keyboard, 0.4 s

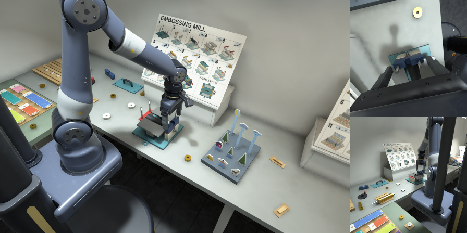R 19 607 664, 0 100 0, -53 0 -85, 93. Base. Camera 702, 3 66 75, 100 -5 0

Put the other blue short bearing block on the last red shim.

> a36 r59 w26 q5 z7
